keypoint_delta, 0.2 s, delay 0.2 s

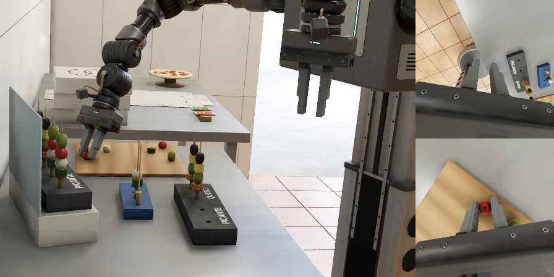R -278 462 1628, -24 87 -43, -87 0 49, 23. L 183 191 1038, 0 100 0, -91 0 42, 20. Camera 490, 2 24 97, 100 -7 0

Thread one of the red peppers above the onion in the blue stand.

R501484499496500502504499498
